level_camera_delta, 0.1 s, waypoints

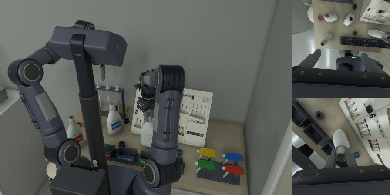R 8 833 1028, 0 100 0, 73 0 68, 25. L -261 614 1067, 0 100 0, 97 0 -24, 110. Base. Camera 1891, 0 57 82, 100 1 0

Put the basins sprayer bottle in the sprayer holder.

R508483493500523500475 L501500500500500500500 B500500500
